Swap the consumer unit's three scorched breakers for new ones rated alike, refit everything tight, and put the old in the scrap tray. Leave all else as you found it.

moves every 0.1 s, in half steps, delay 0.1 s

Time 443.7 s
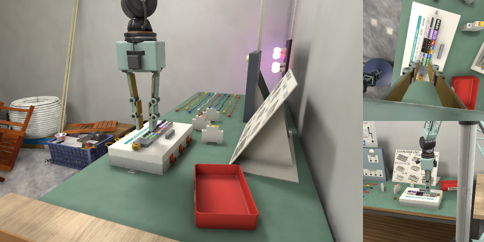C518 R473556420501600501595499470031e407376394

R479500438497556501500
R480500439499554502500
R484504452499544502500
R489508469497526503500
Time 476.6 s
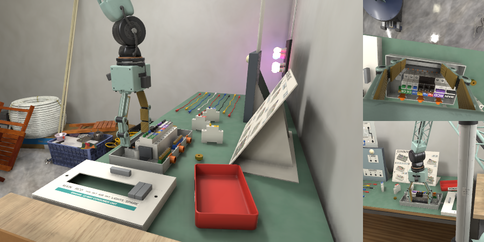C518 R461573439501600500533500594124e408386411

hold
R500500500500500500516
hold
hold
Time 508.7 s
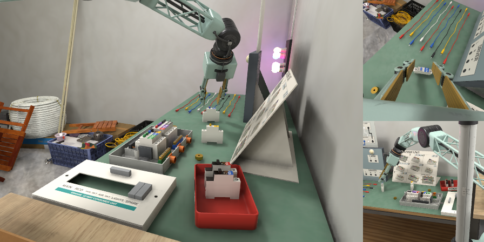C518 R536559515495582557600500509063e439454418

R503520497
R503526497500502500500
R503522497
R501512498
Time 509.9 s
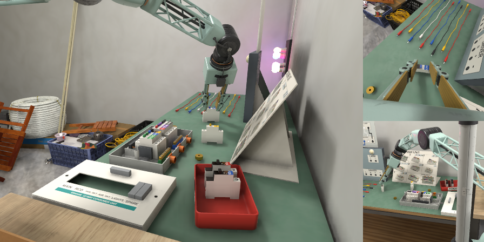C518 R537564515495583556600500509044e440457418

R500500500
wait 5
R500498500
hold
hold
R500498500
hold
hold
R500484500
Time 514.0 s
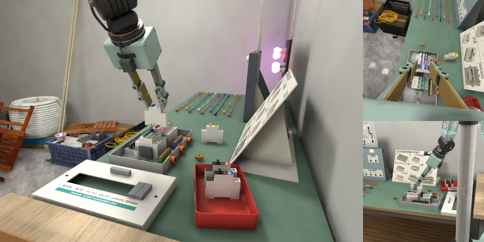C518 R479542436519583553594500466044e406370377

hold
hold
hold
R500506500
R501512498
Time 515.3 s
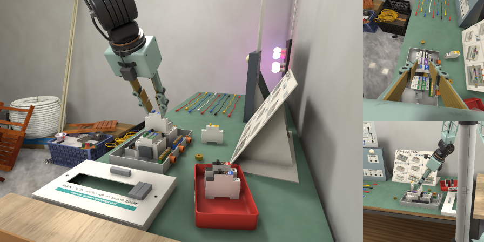C518 R479547436519582553594500466044e409373377

R500514500
R500530500
R500546500
R500552500
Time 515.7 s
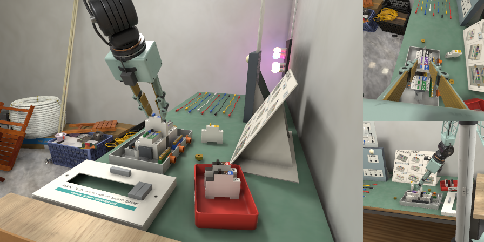C518 R479552436519583553594500467044e411375378

R500546500
R500536500
R498526499
R501522503
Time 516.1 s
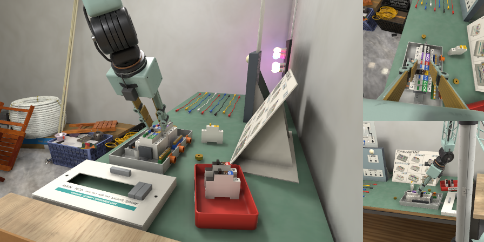C518 R479561436519582554594500467044e417382379

R501518503
R500518504
R502520505
hold
hold
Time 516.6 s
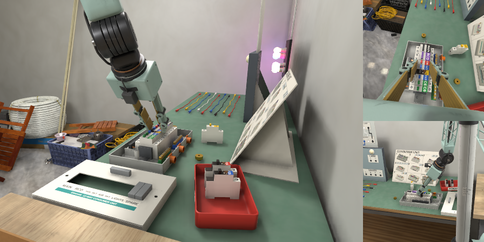C518 R479563436519582554594500466044e419384380

R501512503
R500504500
R500498500
R500496500
R500494500
hold
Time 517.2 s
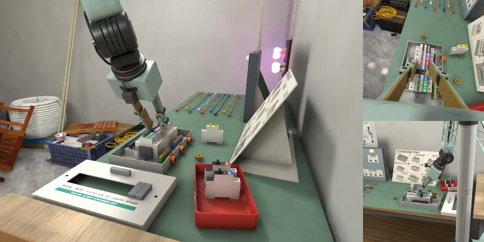C518 R479563436519582553594500466044e418384380

hold
R500494500500500500514
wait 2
R499500497
hold
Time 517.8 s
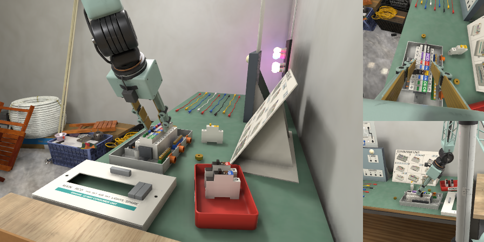C518 R479561436519582553594500467058e418383380

hold
R497500497
R494498489
R494498484
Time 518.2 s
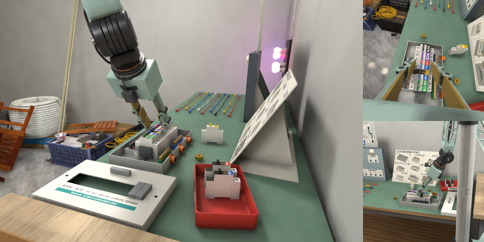C518 R479562436519582553594500466058e418383379

R495502482
R496504485
hold
hold
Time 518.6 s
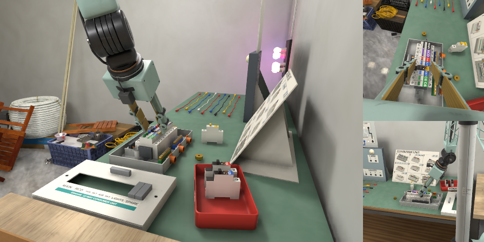C518 R478562432519582553594500466058e418383377

hold
R500502500500500500460
R500502500500500500460
R500500500500500500460
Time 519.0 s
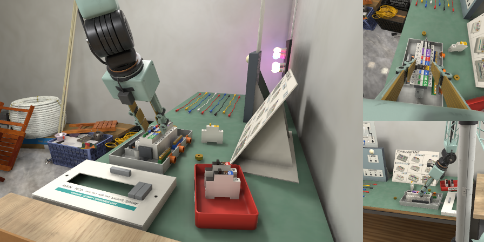C518 R478562432519582553594500467058e418383377

R500498500500500500460
R500498500500500500490
R500498500500500500490
R500498500500500500490
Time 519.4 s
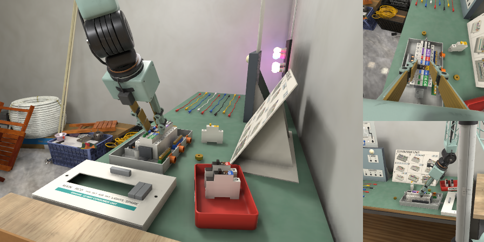C518 R478562432519582553594500466044e418383377

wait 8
R500490500
R500480500
R498468499
R500466500
R500446500
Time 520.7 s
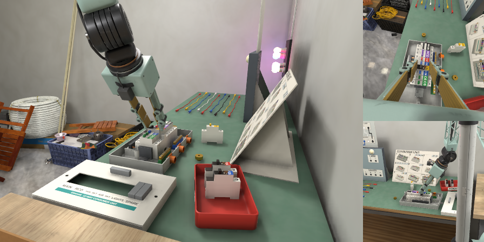C518 R478558432519582553594500466044e416380377

R499422497
R501414492
R512422483499498502500
R527448457499494502500
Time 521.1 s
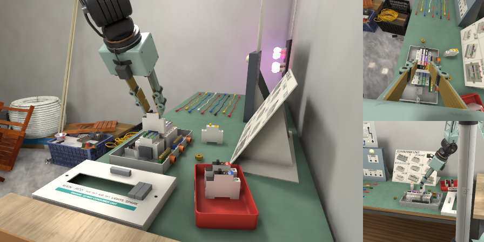C518 R478543431520582553594499466044e406370374

R543476431502490501500
R554498416503490499500
R554502415503490499500
R554502415501492498500
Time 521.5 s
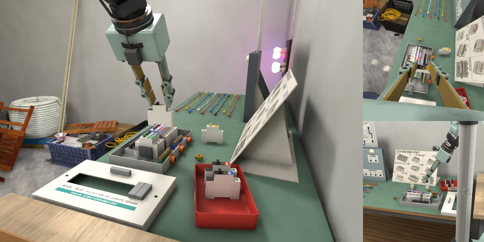C518 R486536418515583554596500472044e407368364

R553502414498492499500
R553502414498492499500
R553500414498492499500
R554502415499492497500
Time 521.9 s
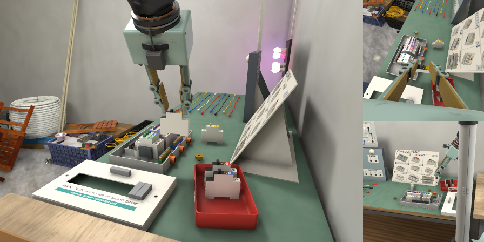C518 R498536399511583555598501480044e414375351

R554502415499492497500
R554502415499492497500
R554500416501492498500
R554502416501492498500
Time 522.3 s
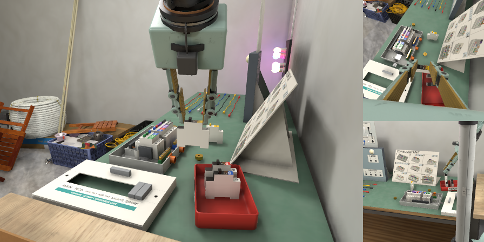C518 R510537380507583556599501487044e421383339

R552504416499492497500
R549508421499492497500
R543514431499494497500
R529524458
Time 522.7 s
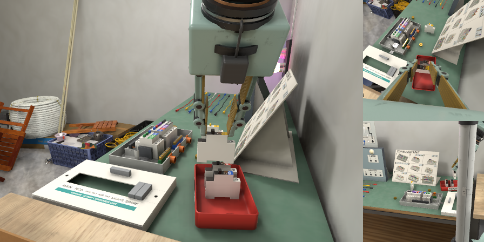C518 R521537361502583556600501495044e428394328

R513526484502500496500
R503516499
R500504500
R500498500498500499500
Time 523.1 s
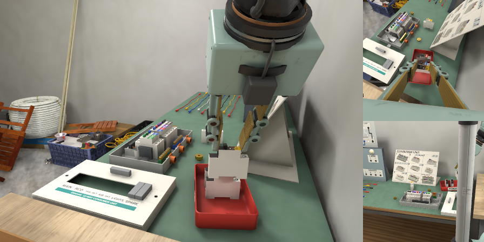C518 R525542355502582557600500497044e432400324

hold
R499502502
R499514502
R500530500
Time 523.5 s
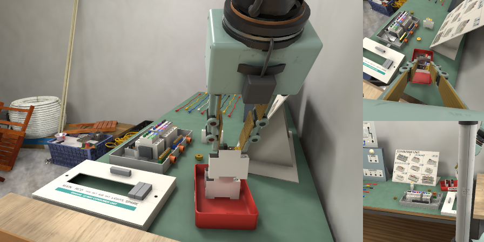C518 R525542355502582557600500497044e432400324

R500556500
R498574499
R500570500
R501552498
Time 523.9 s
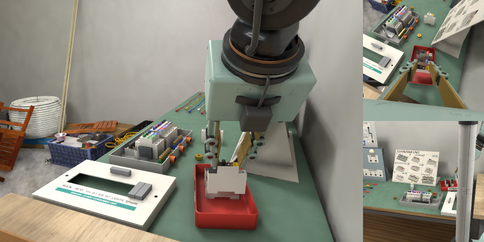C518 R525553356502582557600500497044e436407323

R501534498
R500522500
R500510500
hold
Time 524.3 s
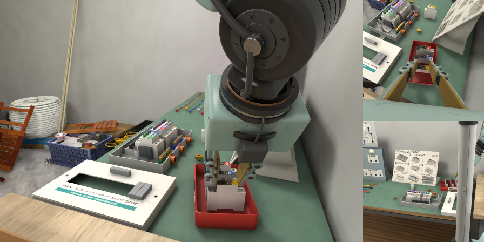C518 R525562355502582557600500497044e438413323

hold
hold
R499498502500500500516
hold
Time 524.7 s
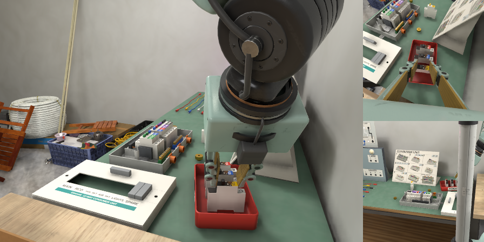C518 R525563355502582557600500496044e438412323

hold
hold
hold
hold
R500494500
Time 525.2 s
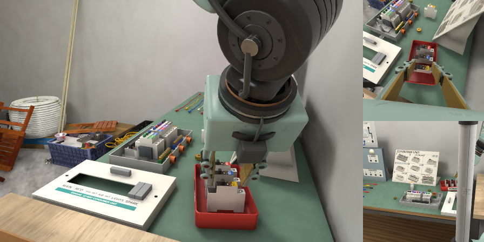C518 R525562356502582557600500496060e438412323

R500480500
R500470511500500500503
R501468529500500500503
R504478556499502502503
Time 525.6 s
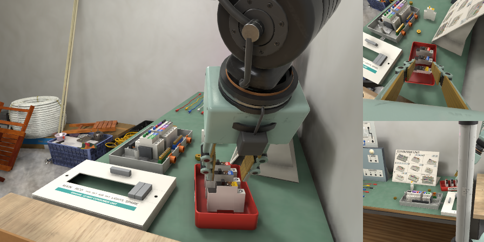C518 R525559356503582557600499496060e437410324

R506488583
R507498601500502500500
R506500603
R504500602500502500500
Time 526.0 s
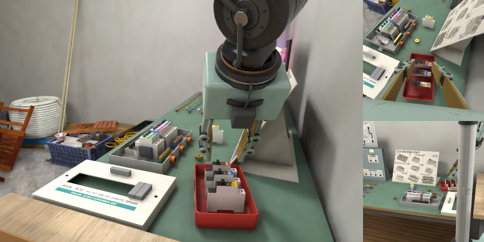C518 R526556373503583556600500495063e437406334

R507500601
R506500603501502498500
R504500602501504498500
R504500602
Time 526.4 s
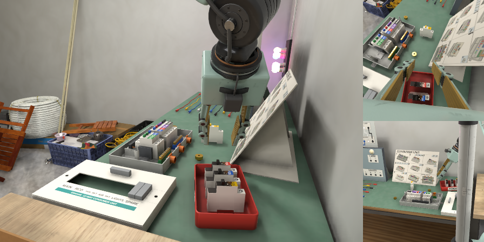C518 R527556396503583556600500494063e437406349

R507500601503502499500
R507500601503504499500
R507500601
R506498603
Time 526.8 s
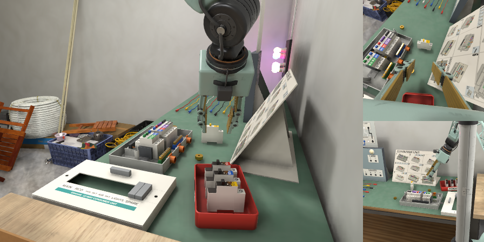C518 R528556418504583556600501491063e437407363

R506500603501502498500
R505500598501504498500
R508498593
R505504570
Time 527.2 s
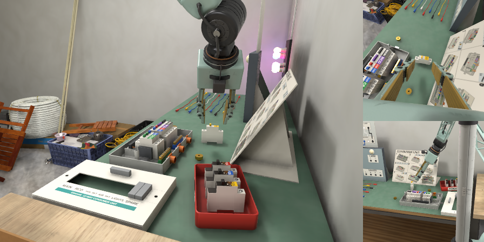C518 R529556441505583555600501490063e436409377

R502512540503502497500
R501512513
R501508503503502499500
hold
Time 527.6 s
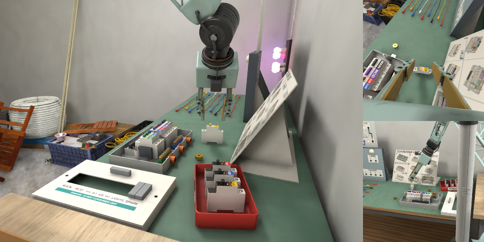C518 R530557452506583555599500489063e436412383

R500502500
R500500500
hold
hold
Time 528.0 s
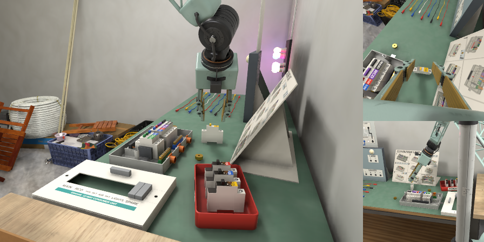C518 R530558452507583556599500488063e437412383

hold
R501510498500500500495
R501522498
R501528498
R498524499500502500500
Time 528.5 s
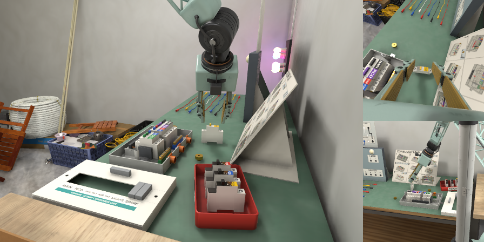C518 R530560452507583556599500489058e437414383

R498514499
hold
R501500498
R501500498500500500460
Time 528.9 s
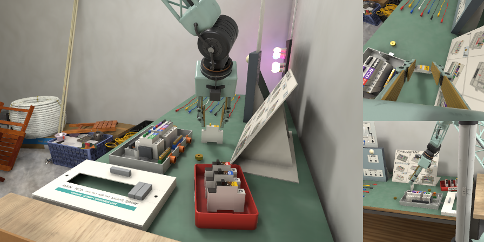C518 R530564451507583556599500488058e438416383

R500500500500500500460
R500500500500500500460
R500500500500500500460
R500500500500500500490
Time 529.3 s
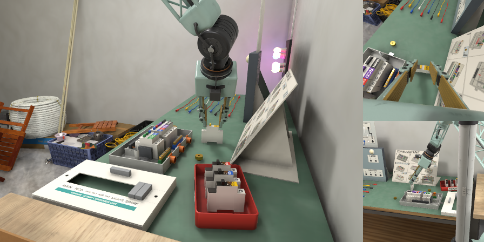C518 R530564451507583556599500488044e438416383

R500500500500500500490
R500500500500500500490
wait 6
R500502500
hold
hold
R500488500
R500472500
R500442500
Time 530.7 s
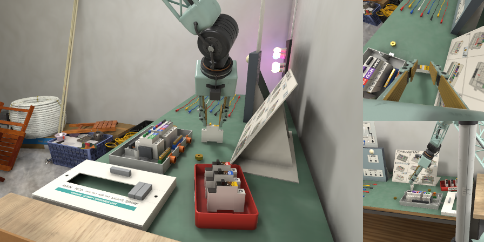C518 R530562451507582556599500488044e438415383

R500420500
R491410496
R481420494500502500500
R453448484500504500500
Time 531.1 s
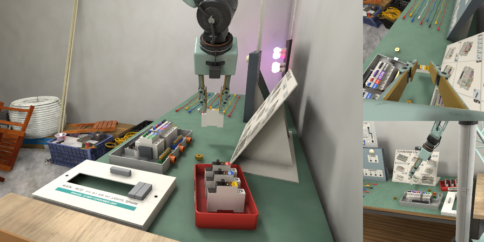C518 R529545451508583556599499487044e433405382

R428474475499508502500
R411490468501510503500
R406496466500508504500
R406500466498508504500
